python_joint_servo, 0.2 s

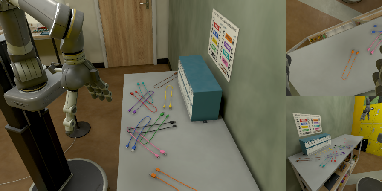R joints 33 20 11 83 -32 93 -139, 570 -228 455, 0 0 -100, 0 100 0, 152, tips 0 -92 176, 30 90 178, 0 90 178, -30 90 178. Torso joints 890. Base. Camera 984 -691 893, -34 76 -55, 92 38 -5
arm.servo_j([0.572, 0.345, 0.201, 1.446, -0.556, 1.626, -2.425])
arm.gripper.move(0.152)
arm.move_thumb(0.000, -0.092, 0.176)
arm.move_index(0.030, 0.090, 0.178)
arm.move_middle(0.000, 0.090, 0.178)
arm.move_ring(-0.030, 0.090, 0.178)
torso.move(0.890)
base.move(0.000, 0.000, 0.000)

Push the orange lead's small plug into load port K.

arm.servo_j([0.573, 0.341, 0.201, 1.450, -0.553, 1.622, -2.425])
base.move(0.026, 0.001, 0.110)
